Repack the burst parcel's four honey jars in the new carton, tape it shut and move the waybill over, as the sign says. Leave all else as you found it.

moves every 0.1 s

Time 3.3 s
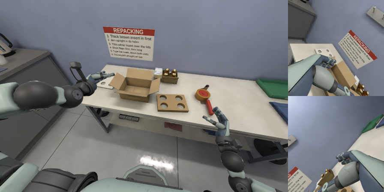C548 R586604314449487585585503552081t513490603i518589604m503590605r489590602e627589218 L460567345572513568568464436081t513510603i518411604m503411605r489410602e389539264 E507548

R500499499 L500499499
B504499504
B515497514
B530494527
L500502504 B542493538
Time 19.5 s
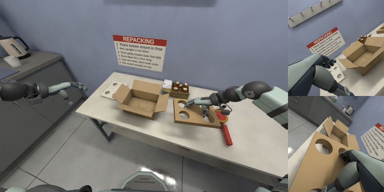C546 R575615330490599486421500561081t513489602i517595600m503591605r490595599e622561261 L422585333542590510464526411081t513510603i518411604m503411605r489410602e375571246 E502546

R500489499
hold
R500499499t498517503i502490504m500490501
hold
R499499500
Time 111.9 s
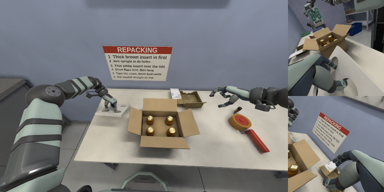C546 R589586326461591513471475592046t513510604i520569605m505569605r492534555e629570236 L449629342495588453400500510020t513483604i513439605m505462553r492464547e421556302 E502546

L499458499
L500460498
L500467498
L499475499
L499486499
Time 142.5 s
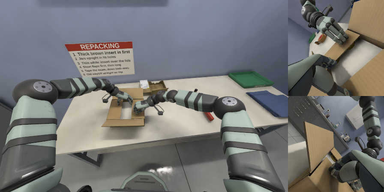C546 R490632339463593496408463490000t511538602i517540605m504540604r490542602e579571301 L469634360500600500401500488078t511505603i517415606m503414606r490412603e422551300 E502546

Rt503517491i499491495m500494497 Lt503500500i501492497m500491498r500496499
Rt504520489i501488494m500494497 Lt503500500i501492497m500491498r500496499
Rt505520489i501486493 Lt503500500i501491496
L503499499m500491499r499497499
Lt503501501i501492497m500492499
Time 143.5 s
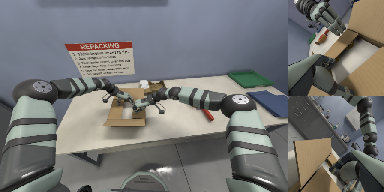C546 R491622334464593497407464489000t510540602i517540604m503541605r490542602e583566299 L469634360500600500401500489081t515505604i518409603m504407605r489409601e422551300 E502546

R501468465506498493500t504512494i500491496m501495497 Li500496498m499497499
R499482457509496489500t503504498i501497499m500497499 L501500498500500500500t501500500m499498499
R497492454511495487500t502496501i501501501m500499500 Lt501500500
R496497454512495487500t501497500m500500501 Li500498499m500498499
R496498454512495487500i501500500e487473494 Lt500499500i500499500m500499500
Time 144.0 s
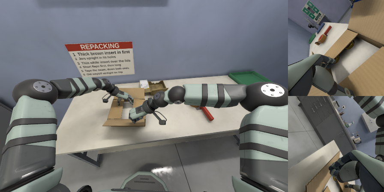C546 R490615315481598511404484479000t511537602i518542605m503542605r490542602e584549294 L469633360500600500401500489081t514506603i518409603m503408604r489409601e422550300 E502546

R497501457511495487500i500499500e483475496 Li500501500
R499510465509496489500m500500499e481482499 Li500501500
R499520477506497492500m500499499e481494504 Lm500500501
R499526493503499496500e486509509 L501501499
R499525508
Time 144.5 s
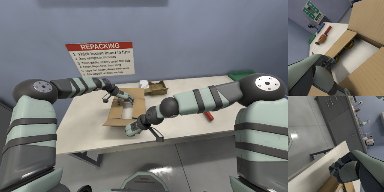C546 R489623301497597524404504472000t511536602i519541605m503541605r490542602e576542295 L469633360500600500401500489081t514506603i518411604m503409606r489409601e422550301 E502546

R499509520498500500500 Lm501500500
R498492525496500500500 Lm501500500
R497483527495500500500m501499500 Lm500500499
R496481528494500499500 Lm500500499
R496485531493500499500
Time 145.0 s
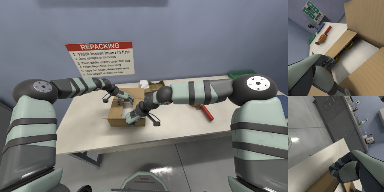C546 R487619315498599516404503472000t511536602i519541605m503541605r490541601e573544297 L469633360500600500401500489081t513507603i518411604m503410605r489409601e422550301 E502546

R496490534492500499500 Lt500499501
R496497535492500499500m500499499
R496503534492501499500
R496510531494500500500
R497516528495500500500 Lm501499500
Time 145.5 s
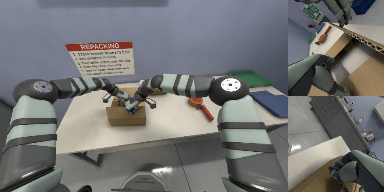C546 R485620332499600502404500471000t511536602i519541605m503541605r491539600e563548300 L469633360500600500401500489081t512506604i518411604m503411605r489409601e422550301 E502546

R498524525r499503502 Lt501499500
R499529519
R500527511 Lt502499500
R500522505
R501514501t501501500
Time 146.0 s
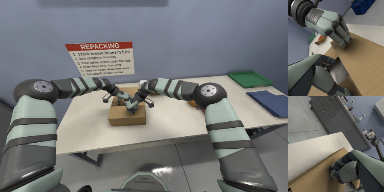C546 R484630339499600501404499471000t511535602i519541605m504540604r490541601e555556303 L469634360500600500401500489081t512507603i518411604m504410605r489409601e422550300 E502546

Lt502500500
Ri500499500
R502503498
Lm499500500
Rm500501501 Lt502500500
hold
Rt500501500
Lt502500500
hold
Rt501500500
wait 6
Lt502499500
hold
hold
hold
Lt501500500
hold
hold
hold
Lt500499500
hold
hold
hold
hold
hold
Ri499498499
Lt500499500
hold
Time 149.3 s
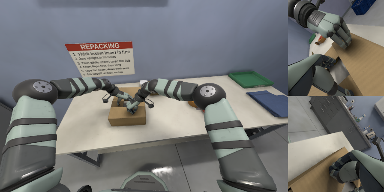C546 R484631339499600501404500472000t512535603i518541605m504540604r490542602e555557303 L469634360500600500401500489081t514507603i518411604m503410605r489409601e422551300 E502546

Lt499499500
hold
L498491501
L495480504
L491465508t499503501
L488456510499498499500t500504501
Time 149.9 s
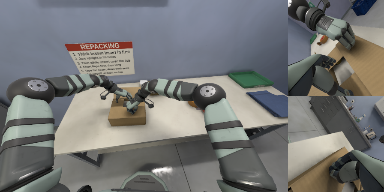C546 R484631339499600501404500472000t512535603i518541605m504540604r490542602e555557303 L467626362500600500401500489081t513507603i518411604m503410605r489409601e421547299 E502546

L489462511498493496500t500504500
L491477511496488494500
L493489510495485493500
L496495509495484492500
Ri500499500 L497498508495484492500
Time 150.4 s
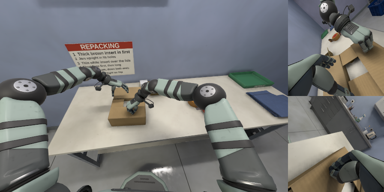C546 R484631339499600501404500472000t512535603i518541605m504540604r490542602e555557303 L462614367512599494406509468081t513511603i518411604m503410605r489409601e417548297 E502546

L497498508495484492500
L497498508495484492500
L497498508496484492500
L497498508496484492500
L496498507495484492500
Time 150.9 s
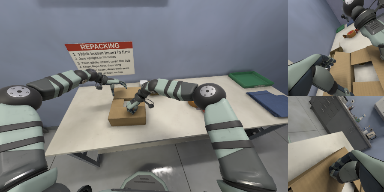C546 R484631339499600501404500472000t512535603i518541605m504540604r490542602e555557303 L461613372527596491420517443081t513511603i518411604m503410605r489409601e411553295 E502546

L496498507495484492500
L497499507495484492500
L497499508495484492500
L497498508495484492500
L497498507495484492500
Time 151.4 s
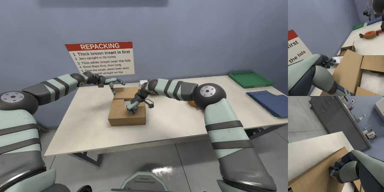C546 R484631339499600501404500472000t512535603i518541605m504540604r490542602e555557303 L459612377545589493446521418081t513511603i518411604m503410605r489409601e406557293 E502546

L497498507496484492500e492510497
L497498507496484492500e493509497
Rm500500501 L497498507495484492500e495508498
L497498507495484493500e496508499
L497499507495484493500e497506499
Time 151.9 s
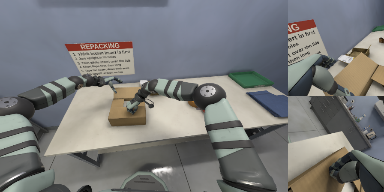C546 R484631339499600501404500472000t512535603i518541605m504540604r490542602e556557303 L457611382559581501476519405081t513511603i518411604m503410605r489409601e402560291 E502546

Rt500501499 L498504506495485493500
L499511505496487494500
L500522500498492496500
L500529494
L501520484500499500500
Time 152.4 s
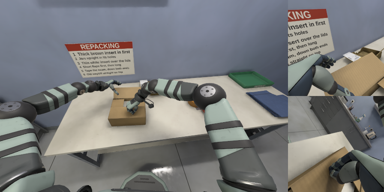C546 R484631339499600501404500472000t512535602i518541605m504540604r490542602e555557303 L456618384565575508495514401081t513511603i518411604m503410605r489409601e400565291 E502546

L502502475
L503488471
Ri500498499 L503484469m500503501r501501501
L503486467499501500500r501504502
L503491465m500507502
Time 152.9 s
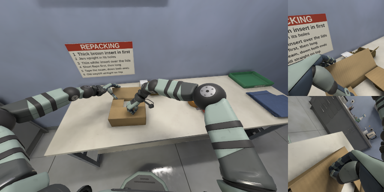C546 R484631339499600501404500472000t512534602i519541605m504539604r490542602e556557303 L457615370566575510497516401081t513511603i518411604m504405604r489405601e391562280 E502546

Rt500501500i499499500 L504499464m500508502r500507502
L504505464m500509502r500506502e485508479
L503510467m500507501
L503517469
Ri500498499 L503524475
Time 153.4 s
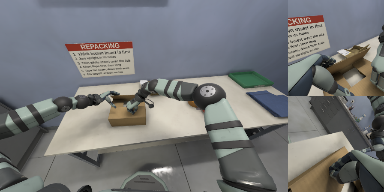C546 R484631339499600501404500472000t512534602i518541605m504539604r490542602e556557304 L458618353566575509496515401081t513511603i518410604m504412605r490411603e384566270 E502546

L502529480
L501529487m499501500
L501525493r498503501
L501517497m499498500
L501509499m500497500
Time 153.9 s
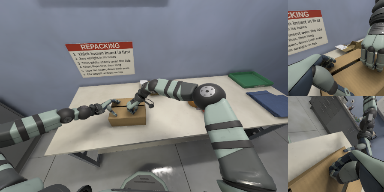C546 R484631340499600501404500472000t512534602i518541605m504539604r490542602e555557304 L458629347566575509496515401081t513511603i518410604m503414606r492411602e383570269 E502546

Lm500497499r496501500
L500503500
Lm500499500r496501500
Lm500499500
Lr495501501
hold
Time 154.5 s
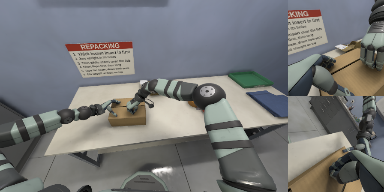C546 R484631340499600501404500472000t512534602i518541605m504539604r490542602e555557304 L458630347566575509496515401081t513511603i518410604m503411605r491411602e382570269 E502546

hold
hold
hold
Lr496500500
hold
hold
Rt500502500
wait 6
Lr496500500
hold
hold
hold
Rt500501499
hold
hold
hold
Lr497501500
hold
hold
hold
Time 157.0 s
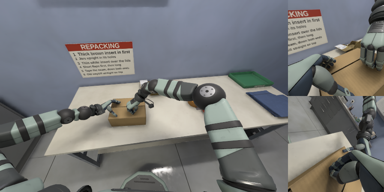C546 R484631340499600501404500472000t512534602i518541605m504539604r490542602e555557304 L458630347566575509496515401081t513511603i518410604m503410605r489410602e382570269 E502546

Lr497502501
hold
hold
hold
hold
hold
hold
hold
hold
hold
hold
hold
hold
Lr498502501
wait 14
Lr497503500
hold
hold
hold
hold
hold
hold
Lr498502501
hold
Lr498502502
hold
Lr498503501
hold
hold
hold
hold
Rt500502500
hold
hold
hold
hold
hold
hold
Lr497502501
hold
hold
hold
hold
hold
Lr498502500
Rt500501499
hold
hold
hold
Lr498502501
hold
hold
hold
hold
hold
hold
hold
hold
hold
hold
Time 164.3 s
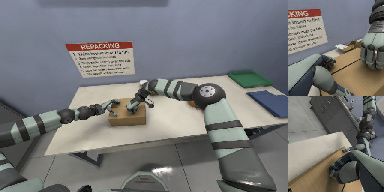C546 R484631340499600501404500472000t512534602i518541605m504539604r490542602e555557304 L458630347566575509496515401081t513511603i518410604m503410605r489410602e383570269 E502546

R501494498t500502500 L500489502
R501484497 L500476503
R501473495 L500463504500500500500
R501467493e504485496 L498456502501500500500
R500465493e503485495 L490453498503502502500r501500500
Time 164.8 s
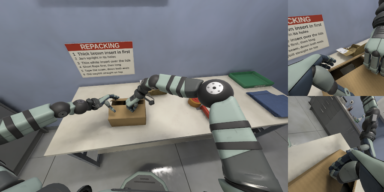C546 R484622338500600501404500472000t511535603i518541605m503541605r490542602e557552301 L457616348566575509496515401081t513511603i518410604m503410605r487411603e382566265 E502546

R500467493e502484494 L481456492504504505500r502499500
R500474495e500488495 L469463486504507508500
R500482496 L461468481505509511500
R500491498 L458471479506510512500
L459471478506510511500
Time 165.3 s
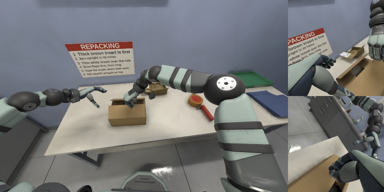C546 R484610336500600501404500472000t511535603i518541605m503541605r490542602e558545300 L440597341554584508480522405081t513511603i518410604m503410605r489410603e377568251 E502546

L461473479506509511500
L464475481506508510500
L473481485504507508500
L482486489502505506500
L491492494
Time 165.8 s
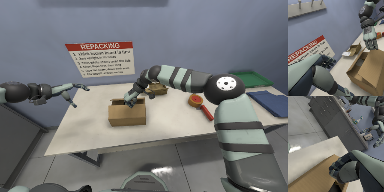C546 R484610336500600500404500472000t511535603i518541605m503541605r490542602e558546300 L423587333542590510464526410081t513511603i518410604m503410605r489410603e376571245 E502546

hold
hold
hold
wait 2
R502499498 L503500499
hold
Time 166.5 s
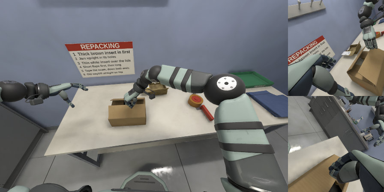C546 R484610336500600500404500472000t511535603i518541605m503541605r490542602e559545299 L422586332541591509464526410081t513511603i518410604m503410605r489410603e376571245 E502546

hold
hold
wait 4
B501501498
B504507488
B511517472
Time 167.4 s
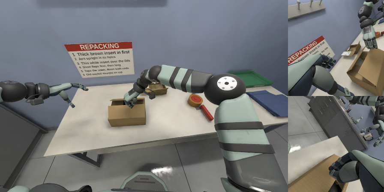C546 R484610336500600501404500472000t511535603i518541605m503541605r490542602e558546300 L422586333541591510464526410081t513511603i518410604m503410605r489410603e375571246 E502546

B518527455
L498502503500500500500 B524534442
B527538435
B527538433
B525536437
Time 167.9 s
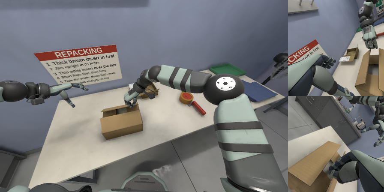C546 R484610337500600500404500472000t511535603i518541605m503541605r490542602e559546299 L422587333541591509464526410081t513511603i518410604m503410605r489410603e375571250 E502546

B521531446
B516523460
B509513477
hold
Rt501502500
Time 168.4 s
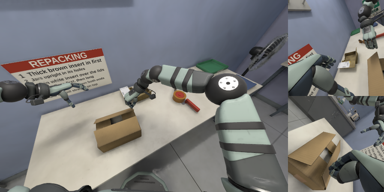C546 R485610335500600500404500472000t511535603i518541605m503541605r490542602e560545298 L423586332541591509464526410081t513511603i518410604m503410605r489410603e377571244 E502546

hold
hold
hold
hold
hold
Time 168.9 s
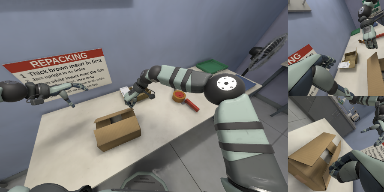C546 R484610336500600500404500472000t512535603i519541605m503541605r490542602e559545299 L422586333541591510464526410081t513511603i518410604m503410605r489410603e376571245 E502546

hold
hold
hold
hold
hold
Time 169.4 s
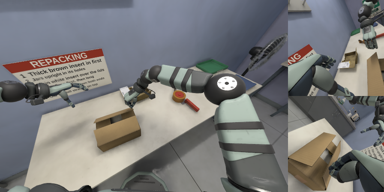C546 R484610336500600501404500472000t512535603i519541605m503541605r490542602e559545299 L422586333541591510464526411081t513511603i518410604m503410605r489410603e376571245 E502546

hold
hold
hold
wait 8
R507500501500504500500t500501499m500500499
R513501503500509501500t500493501i500506502m500507501r499509502
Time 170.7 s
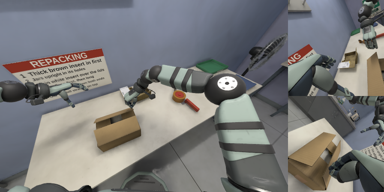C546 R485610336500600500404500474000t512535603i519541605m503541605r490542602e560545299 L422586332541591510464526411081t513511603i518410604m503410605r489410603e376571245 E502546

R520502506500514501500t500478502i500521503m499524503r499519502
R526503508499517501500t500469501i501528501m500531501r499528501
R527502509499519502500t500473500i499525499m500524499r501526499
R527502509500519502500t500484499i499516498
R527503508500519501500i499510498m500507499
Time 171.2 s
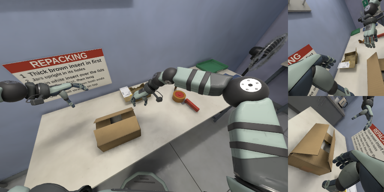C546 R497611341497600500400497504054t511504604i518571607m503572606r489573603e574547297 L422586332541591510464526411081t513511603i518410604m503410605r489410603e376571245 E502546

R527503508500519501500t501498500m500504499
R527502509499519501500
R527502509499519501500t501500500
R527503509500519501500e521507493
R527503509500519501500
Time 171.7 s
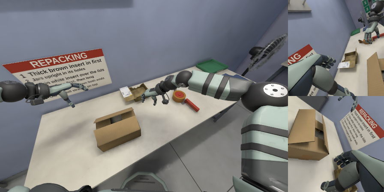C546 R509613346496600500407496535061t513502604i518576606m503575605r490576602e587549293 L422586333541591510464526411081t513511603i518410604m503410605r489410603e376571245 E502546

R527503509499519501500
R527502509500519502500
R526503508500519502500
R527503509500519501500
R527502509499519501500
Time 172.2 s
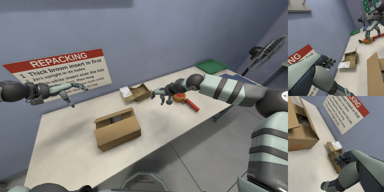C546 R525615352493600501427494569060t513503604i518576606m503575605r490576602e596551289 L422586333541591510464526411081t513511603i518410604m503410605r489410603e376571246 E502546

R527502509499519501500
R527503508500519501500
R526503508500519501500
R527503509500519501500e507505497
R527502509500519501500e506506498
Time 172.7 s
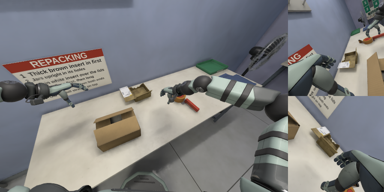C546 R538617357492600503456493590060t513503604i518576606m503575605r490576602e601552286 L422586333541591510464526411081t513511603i518410604m503410605r489410603e376571246 E502546

R527503509499519501500
R526503509499519501500
R526502509500519501500
R527502509500519501500
R527502509500519501500
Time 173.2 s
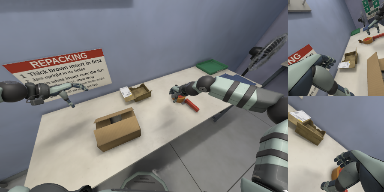C546 R552619363491599505490494599060t513503604i518576606m503575605r490576602e602553285 L422586333541591510464526411081t513511603i518410604m503410605r489410603e376571245 E502546

R527503508500519501500
R526503508500519501500
R526503509500519501500
R526503509499519501500
R526503509499519501500
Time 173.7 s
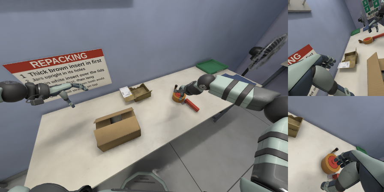C546 R566620368491599507525495597060t513503604i518576606m503575605r490576602e601553286 L422586333541591510464526411081t513511603i518410604m503410605r489410603e375571245 E502546

R526502509500519501500
R526503508500519501500
R527503508500519501500
R527503509500519501500e490508510
R526502509500519501500
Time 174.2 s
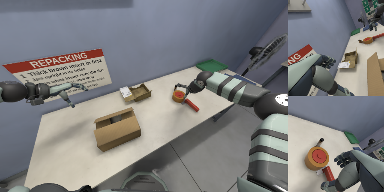C546 R580622373491599510558497582060t513503604i518576606m503575605r490576602e596555290 L422586333541591510464526411081t513511603i518410604m503410605r489410603e376571245 E502546

R526503508499519501500
R526502508499519501500
R526503509500519501500
R525507509500519501500
R523515507500517501500
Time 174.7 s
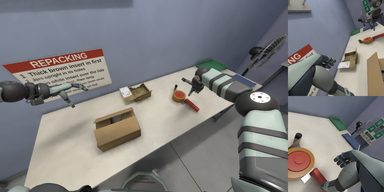C546 R592624378493599511580499559060t513503604i518576606m503575605r490576602e587559296 L422586332541591510464526411081t513511603i518410604m503410605r489410603e376571245 E502546

R515528504500510501500
R506538501
R502536498
R501525498
R500512498
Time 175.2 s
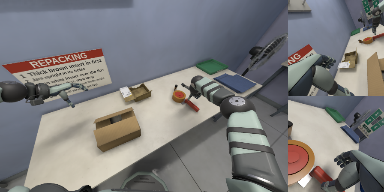C546 R598641380493599511587501549060t513503604i518576606m503575605r490576602e584569299 L422586332541591510464526411081t513511603i518410604m503410605r489410603e375571245 E502546

hold
hold
hold
hold
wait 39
R499507499500501500500
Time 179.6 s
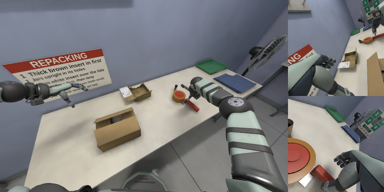C546 R597642380493599512587500549060t513503604i518576606m503575605r490576602e584570300 L422586332541591510464526411081t513511603i518410604m503410605r489410603e376571245 E502546

R497514498
R496517498
R498516498
R499516498
R500516499
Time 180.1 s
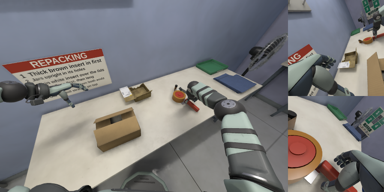C546 R596650380493599512588500548060t513503604i518576606m503575605r490576602e581575301 L422586332541591510464526411081t513511603i518410604m503410605r489410603e376571245 E502546

R501515498
R501513498
R501507498
hold
hold
hold
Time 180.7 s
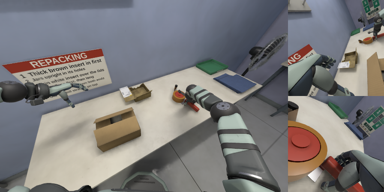C546 R596655380493599512588500548060t513503604i518576606m503575605r490576602e580578301 L422586332541591510464526411081t513511603i518410604m503410605r489410603e376571245 E502546

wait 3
R501500499
R501503499
R500505498
R500505498
R501505499
